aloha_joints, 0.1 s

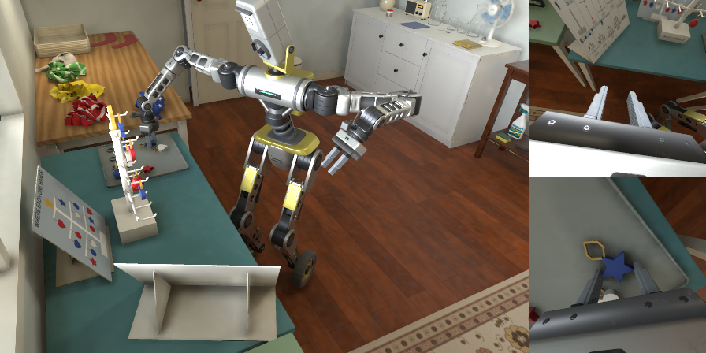R joints 70 103 -115 85 102 -47 -140, 182 -621 17, -1 0 -100, -90 -43 0, 54. L joints 89 120 -76 133 -65 57 154, 321 364 317, 59 -37 -72, -58 -81 -5, 36. Torso joints 377. Base. Camera 1339 730 1026, -70 -42 -58, -53 85 2
[1.548, 2.096, -1.326, 2.318, -1.136, 0.999, 2.680, 0.33, 1.221, 1.806, -2.003, 1.476, 1.773, -0.824, -2.445, 0.49, 0.377, 0.000, 0.000, 0.000]

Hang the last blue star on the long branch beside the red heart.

[1.548, 2.097, -1.327, 2.318, -1.136, 0.999, 2.679, 0.33, 1.219, 1.823, -1.979, 1.497, 1.751, -0.839, -2.430, 0.44, 0.377, 0.000, 0.000, 0.000]
